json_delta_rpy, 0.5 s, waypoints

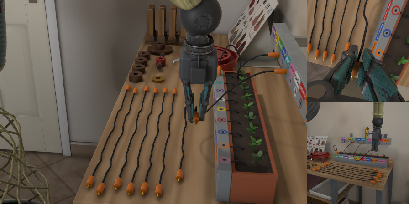R 700 -439 188, 3 9 -100, 98 -22 1, 13. Base. Camera 494 -1295 642, 11 89 -45, 99 -12 0

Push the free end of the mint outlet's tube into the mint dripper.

{"arm": {"position": {"x": 42.8, "y": 119.2, "z": 56.1}, "rotation": {"roll": 22.7, "pitch": -8.3, "yaw": -24.8}, "grip": 0.00}, "base": {"forward": -0.1, "left": 0.0, "turn_left": 0.0}}
